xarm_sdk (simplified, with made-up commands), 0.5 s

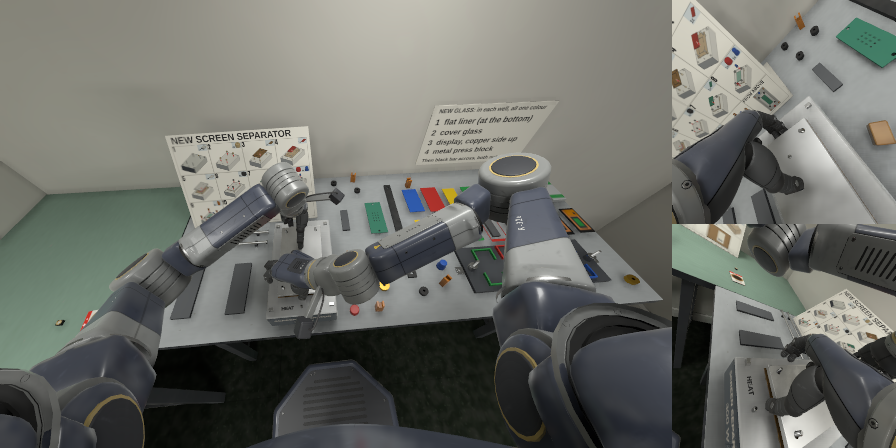R 334 87 105, 9 20 -98, 56 80 21, 70, tips 15 6 125, 23 91 125, 7 91 125, -10 40 66, -21 39 60. L 488 54 107, -25 7 -96, -97 1 25, 71, tips 15 -2 125, 24 -88 126, 7 -88 126, -10 -40 66, -22 -39 60. Base. Head -6 52. Camera 109 -7 622, 62 -6 -79, -10 -99 0
right.set_servo_cartesian([334.3, 87.5, 105.4, 167.6, -2.1, 145.8])
right.set_gripper_position(619)
right.move_thumb(15.3, 6.1, 124.9)
right.move_index(23.4, 91.2, 125.3)
right.move_middle(6.5, 90.9, 125.4)
right.move_ring(-9.6, 40.0, 66.1)
right.move_little(-21.4, 39.2, 59.6)
left.set_servo_cartesian([488.2, 53.7, 106.8, 165.2, 3.8, -91.5])
left.set_gripper_position(628)
left.move_thumb(15.2, -1.9, 124.9)
left.move_index(23.7, -87.9, 126.5)
left.move_middle(6.6, -87.7, 125.5)
left.move_ring(-9.8, -40.1, 66.4)
left.move_little(-21.6, -39.1, 59.9)
base.move(0.0, 0.0, 0.0)
head.move(-5.8, 51.6)

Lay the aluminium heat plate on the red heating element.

right.set_servo_cartesian([328.4, 86.0, 111.3, 167.3, -1.1, 146.5])
right.set_gripper_position(724)
right.move_thumb(0.8, -0.1, 123.4)
right.move_index(23.3, 97.2, 125.1)
right.move_middle(6.5, 97.3, 125.2)
right.move_ring(-9.7, 40.8, 65.8)
right.move_little(-21.2, 39.7, 59.0)
left.set_servo_cartesian([496.8, 52.4, 110.8, 164.4, 3.7, -91.9])
left.set_gripper_position(752)
left.move_thumb(15.4, 4.1, 124.7)
left.move_index(24.0, -96.2, 126.4)
left.move_middle(6.9, -96.5, 125.2)
left.move_ring(-9.9, -40.1, 66.5)
left.move_little(-21.4, -39.1, 60.0)
